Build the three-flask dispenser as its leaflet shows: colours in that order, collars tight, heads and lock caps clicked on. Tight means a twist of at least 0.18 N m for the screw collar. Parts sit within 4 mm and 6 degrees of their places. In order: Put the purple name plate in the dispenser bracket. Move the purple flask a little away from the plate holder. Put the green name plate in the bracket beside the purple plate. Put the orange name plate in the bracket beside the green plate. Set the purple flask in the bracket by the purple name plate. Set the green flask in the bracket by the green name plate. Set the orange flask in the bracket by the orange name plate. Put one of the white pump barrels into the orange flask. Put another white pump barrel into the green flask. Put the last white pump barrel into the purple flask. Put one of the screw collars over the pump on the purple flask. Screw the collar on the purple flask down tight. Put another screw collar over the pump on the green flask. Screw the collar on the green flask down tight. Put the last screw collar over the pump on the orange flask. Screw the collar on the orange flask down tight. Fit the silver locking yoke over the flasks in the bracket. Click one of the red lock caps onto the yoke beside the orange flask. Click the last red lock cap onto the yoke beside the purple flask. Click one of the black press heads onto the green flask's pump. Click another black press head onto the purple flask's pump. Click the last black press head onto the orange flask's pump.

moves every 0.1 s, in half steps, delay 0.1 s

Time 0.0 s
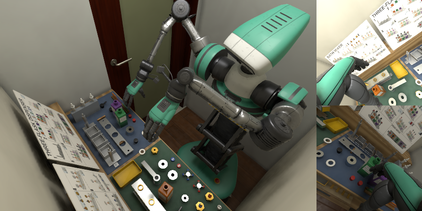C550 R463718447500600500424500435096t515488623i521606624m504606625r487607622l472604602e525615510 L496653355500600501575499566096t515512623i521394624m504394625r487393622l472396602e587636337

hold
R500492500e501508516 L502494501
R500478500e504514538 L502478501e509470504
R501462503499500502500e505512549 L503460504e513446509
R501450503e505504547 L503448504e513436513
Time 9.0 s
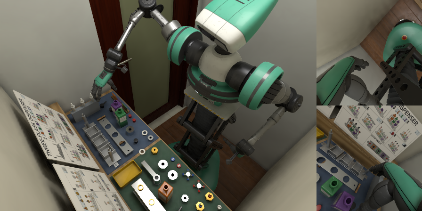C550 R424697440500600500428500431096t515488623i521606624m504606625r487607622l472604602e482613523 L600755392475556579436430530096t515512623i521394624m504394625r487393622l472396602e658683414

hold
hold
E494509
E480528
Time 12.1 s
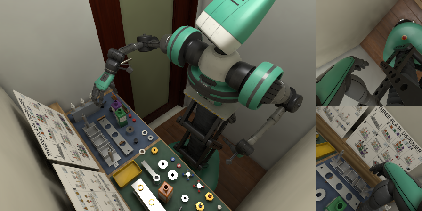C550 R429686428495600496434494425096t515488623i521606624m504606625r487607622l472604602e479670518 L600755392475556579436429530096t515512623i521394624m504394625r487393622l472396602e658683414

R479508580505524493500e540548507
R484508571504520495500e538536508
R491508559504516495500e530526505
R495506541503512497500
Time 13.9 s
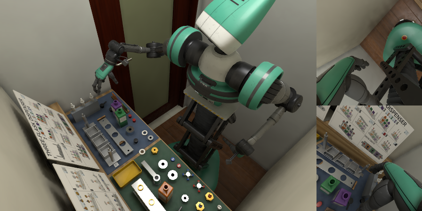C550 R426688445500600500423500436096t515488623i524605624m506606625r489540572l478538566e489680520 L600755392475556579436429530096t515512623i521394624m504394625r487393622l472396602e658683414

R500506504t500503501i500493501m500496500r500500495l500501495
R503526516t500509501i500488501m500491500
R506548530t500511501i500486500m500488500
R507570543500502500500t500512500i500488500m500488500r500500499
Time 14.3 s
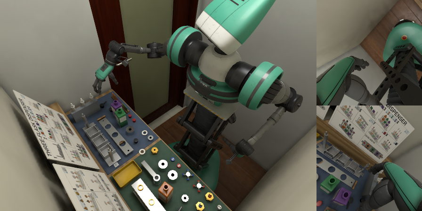C550 R427692447500600500423500436089t515494624i524596626m506600625r490540566l478539560e494684520 L600755392475556579436429530096t515512623i521394624m504394625r487393622l472396602e658683414

R510584553t500511500i500488500m500488500
R510590557t500512500i500487500m500488500
R509590557t500514500i500488500m500488500
R509588555t500512500i500488500m501488500
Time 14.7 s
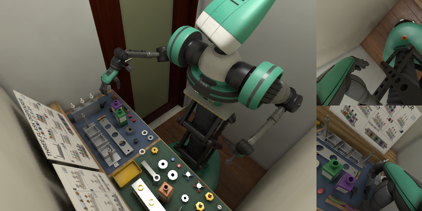C550 R429710458500600500423500437059t515508624i524580625m506585625r490540566l478539559e512691522 L600755392475556579436429530096t515512623i521394624m504394625r487393622l472396602e658683414

R509582550502502501500t500511500i500488500m501488500
R506564541t500510500i500488500m500488500
R505544527t500509500i500495500m500488500
R502520511t500510500i500496500m500495500
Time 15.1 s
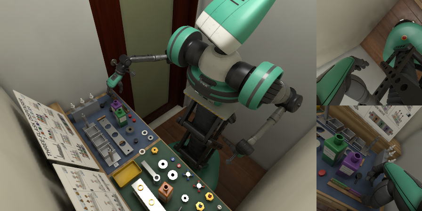C550 R431727468500600500422500437028t515523624i524565625m506568626r490540566l478539559e522692522 L600755392475556579436429530096t515512623i521394624m504394625r487393622l472396602e658683414

Rt500503500m500495500
Rt500504500
Rt500506499i499496499m500496499
Rt500501500i500499500m500499500
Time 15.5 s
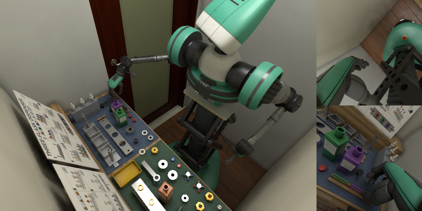C550 R431727469500600501422500437020t515528625i524563625m506563625r490540566l478539559e523692522 L600755392475556579436429530096t515512623i521394624m504394625r487393622l472396602e658683414

Rt500501500i500501500
Ri500502500
R498498499i500501500
hold
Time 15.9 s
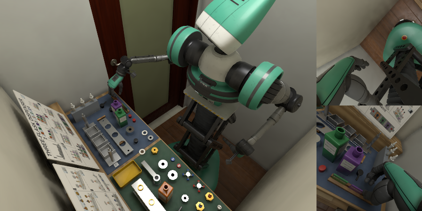C550 R431727469500600501422500437018t515530624i524563625m506563625r490540566l478539559e522692522 L600755392475556579436429530096t515512623i521394624m504394625r487393622l472396602e658683414

hold
R503516497500498500500
R506530496
R506538496
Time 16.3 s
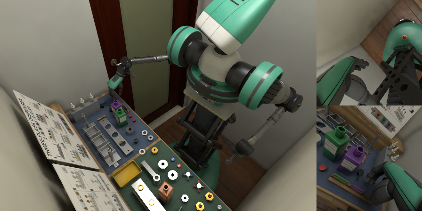C550 R431730468500600500423500436018t515530624i524563625m506563625r490540566l478539559e523693522 L600755392475556579436429530096t515512623i521394624m504394625r487393622l472396602e658683414

R504540495t500503500i500498500m500497500
R501536498t500505500i500496500m500495500
R501528498t500505500i500495500m500494500
R500516500t500505500i500495500m500494500
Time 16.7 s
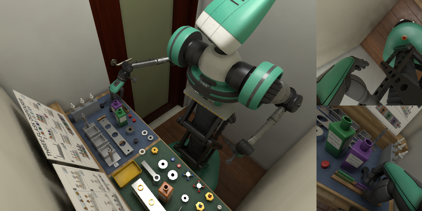C550 R432738468500600501423500436010t515534624i524560625m506558626r490540566l478539559e525694520 L600755392475556579436429530096t515512623i521394624m504394625r487393622l472396602e658683414

R500506500500498500500t500505500i500495500m500494500
Rt500504500i500495500m500494500
Rt500505500i500495500
Rt500502499i500499500m500498499
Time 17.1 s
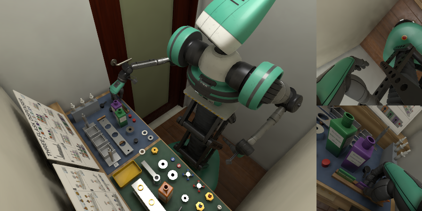C550 R432739468500600501423500436001t515537625i524554626m507553626r490540566l478539559e525694520 L600755392475556579436429530096t515512623i521394624m504394625r487393622l472396602e658683414

Rt501510496i499497498m499495497r500501499l501500499
Rt502518493i498493497m499492495r500500497l501500497
Rt502522491i498491496m499489494
R500496500r500500497l501500497
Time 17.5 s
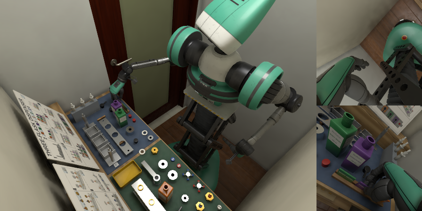C550 R432739468500600501423500436000t515540624i524553625m507553626r490540564l479539557e525694521 L600755392475556579436429530096t515512623i521394624m504394625r487393622l472396602e658683414

R500478500i498491496r500500497l501501497
R501454498m498489494
R500432496499500502500r500500497l500500498
R497416490500500504500r500501497l500500498
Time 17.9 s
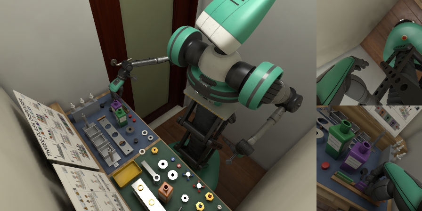C550 R432728467499600500423499436000t515540624i524553625m506553625r490540560l479540554e523693522 L600755392475556579436429530096t515512623i521394624m504394625r487393622l472396602e658683414

R493406480500500506500
R489406468499500508500
R483412455499498508500r500501498l500501499
R477422442498498510500e430486497
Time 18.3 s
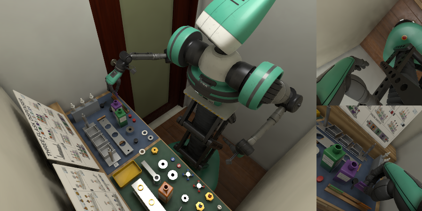C550 R429710461494600500424495436000t515540624i524553625m506553625r490541558l479540552e515691522 L601755392475556579436429530096t515512623i521394624m504394625r487393622l472396602e658683414

R470440427498500510500
R465458416498500510500r500501499l500501499
R463478411498500512500
R462496409498498512500
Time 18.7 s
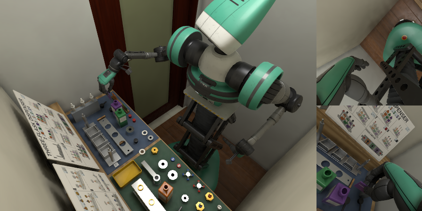C550 R421701444486599499424489436000t515540624i524553625m506553625r490542557l478541551e497687519 L600755392475556579436429530096t515512623i521394624m504394625r487393622l472396602e658683414

R464516409498498512500r499501499
R465534412498500512500
R467552417496500511500
R470564427496498509500
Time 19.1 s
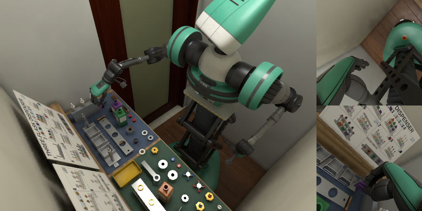C550 R412709423477597498426482435000t515540624i524553625m506553625r490543556l478542551e486686511 L600755392475556579436429530096t515512623i521394624m504394625r487393622l472396602e658683414

R477578442496498509500
R484582458497500507500
R492572476498500506500
R498554489
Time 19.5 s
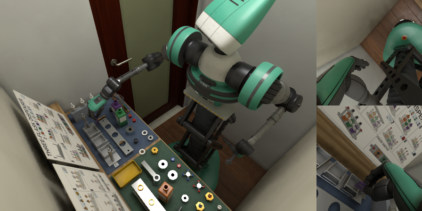C550 R409722416473596497427478435000t515540624i524553625m506553625r490543556l478542551e486692503 L600755392475556579436429530096t515512623i521394624m504394625r487393622l472396602e658683414

R501532496
R503512499499500502500
hold
hold
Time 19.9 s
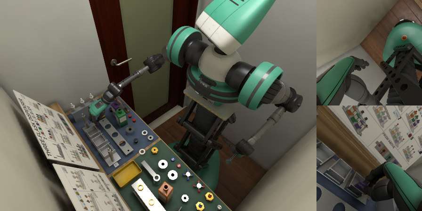C550 R409726415472596497428477435000t515540624i524553625m506553625r490543556l478542551e488694503 L600755392475556579436429530096t515512623i521394624m504394625r487393622l472396602e658683414

hold
R501504498503496499500
R503508497505492498500
R501508498505492498500
R500508500
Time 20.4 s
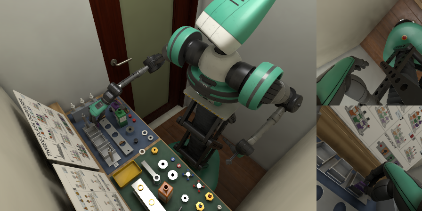C550 R410728415473596498430479432000t515540624i524553625m506553625r490543556l478542551e486693503 L600755392475556579436429530096t515512623i521394624m504394625r487393622l472396602e658683414

R500510500
R502510501
R503508499500502500500
R504504495497504501500
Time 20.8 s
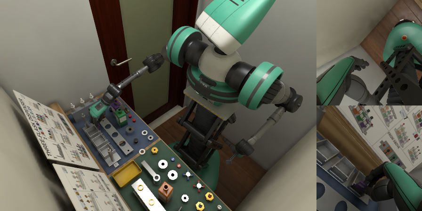C550 R410730415473596499430480431000t515540624i524553625m506553625r490543556l478542551e487693503 L600755392475556579436429530096t515512623i521394624m504394625r487393622l472396602e658683414

R505504493495506502500
R503506497495508502500
R500510500494508500500
R494508500494504498500
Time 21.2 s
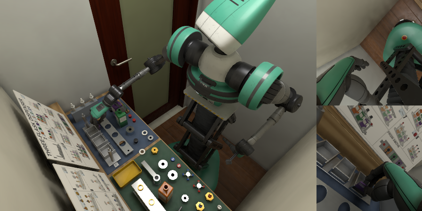C550 R410731414472596497427477435000t515540624i524553625m506552625r490543556l478542551e489696501 L600755392475556579436429530096t515512623i521394624m504394625r487393622l472396602e658683414

R492508499495502496500
R490506498495502496500
R492506499494500498500
R494508498
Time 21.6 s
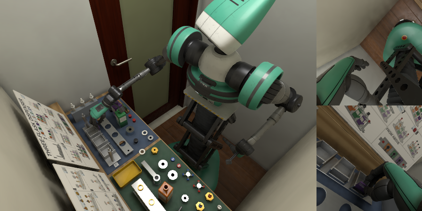C550 R408733414474596493426476437000t515540624i524553625m506553625r490543556l478542551e489696501 L600755392475556579436429530096t515512623i521394624m504394625r487393622l472396602e658683414

R498512499
R500508500502492501500
R500506500503482499500
R496506499505484493500
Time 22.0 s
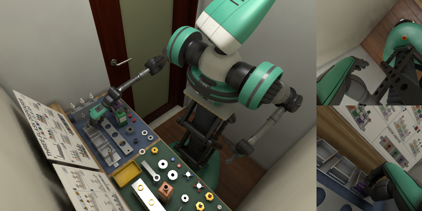C550 R408734414475596493429476434000t515540624i524553625m506553626r490543556l478542551e488694502 L601755392475556579436429530096t515512623i521394624m504394625r487393622l472396602e658683414

R494506498505496487500
R493508497506504479500t501520492
R490508498506506472500
R492506499507504475500
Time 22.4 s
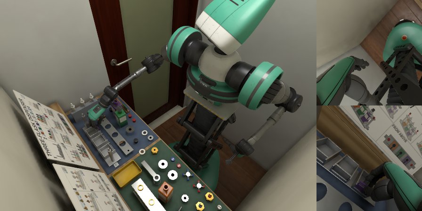C550 R407737414489599496428490432000t515540624i524554625m506553626r490543556l478542551e482692499 L600755392475556579436429530096t515512623i521394624m504394625r487393622l472396602e658683414

R494504500507502481500
R497502501504500491500
R500500500
hold
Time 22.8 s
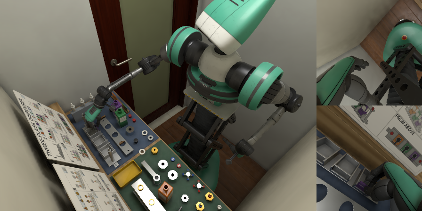C550 R407737414498600499427498432000t515540624i524554625m506553625r490543556l478542551e479691496 L600755392475556579436429530096t515512623i521394624m504394625r487393622l472396602e658683414

hold
Rt501517494i498492497m500490495
Rt500507498i499497499m500496498
Rt500499500i500501500m499500500
Ri500501500m499501500
R500498500t500499500i500502500m500502500
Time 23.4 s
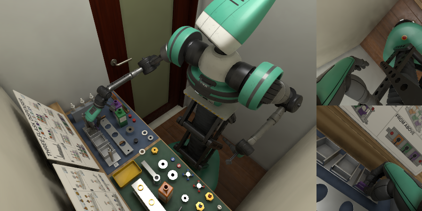C550 R407737414498600499427498432001t515538624i524555625m506554626r490543556l478542551e479691496 L600755392475556579436429530096t515512623i521394624m504394625r487393622l472396602e658683414

R500494500t500498500i500502500m500502500
R500476500t500496500i500504500m500505500r500500501
R501460503t500498500i500502500m500503500r500499502l500499501
R507448509t500493500i500507500m500508500r501497503l501497503
